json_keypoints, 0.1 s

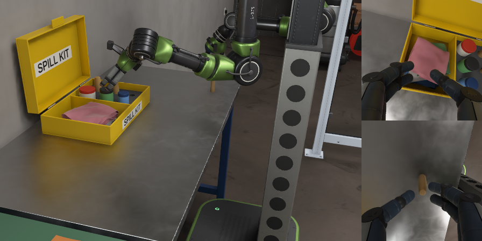R 235 -222 96, 0 0 -100, -99 -16 0, 23, tips 0 -20 144, 12 19 146, -12 21 146. L 485 326 202, 64 0 -76, 11 -99 10, 26, tips 0 22 145, 12 -21 147, -12 -21 146. Base. Camera -96 1570 713, 23 -87 -43, -96 -27 4
{"right": {"points": [235.1, -221.9, 215.8, 256.4, -218.4, 95.8, 214.1, -225.3, 95.8], "thumb": [0.0, -20.1, 144.1], "index": [11.5, 19.0, 145.5], "middle": [-11.5, 20.7, 145.8]}, "left": {"points": [407.4, 325.8, 293.3, 487.3, 302.8, 203.8, 482.0, 348.6, 199.3], "thumb": [0.0, 22.3, 145.3], "index": [11.5, -21.0, 146.6], "middle": [-11.5, -21.3, 146.3]}, "base": [0.0, 0.0, 0.000]}

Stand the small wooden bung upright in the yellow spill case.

{"right": {"points": [235.9, -223.0, 196.4, 249.5, -220.2, 76.4, 221.6, -224.8, 76.4], "thumb": [0.0, -11.0, 141.6], "index": [11.5, 11.5, 144.0], "middle": [-11.5, 13.1, 144.2]}, "left": {"points": [407.3, 325.8, 293.4, 487.2, 302.7, 203.8, 481.9, 348.9, 199.3], "thumb": [0.0, 22.8, 145.4], "index": [11.5, -21.4, 146.8], "middle": [-11.5, -21.4, 146.2]}}
